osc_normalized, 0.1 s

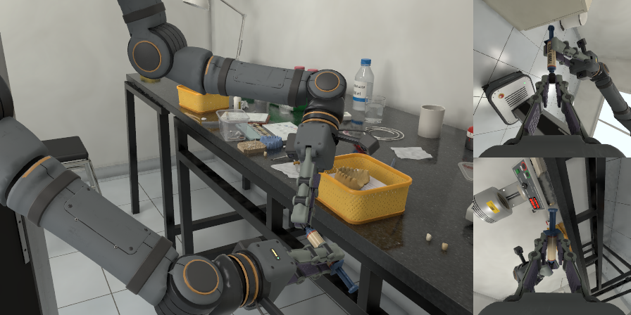R 503 32 70, 56 80 -20, -44 8 -90, 16. L 456 91 105, -1 -75 -67, -13 -66 74, 12. Camera 566 -538 440, -30 88 -36, 95 32 -1

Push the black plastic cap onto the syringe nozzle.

[0.000, 0.000, 0.000, 0.000, 0.000, 0.000, 1.00, 0.010, -0.008, -0.006, 0.000, 0.000, 0.000, 0.99]
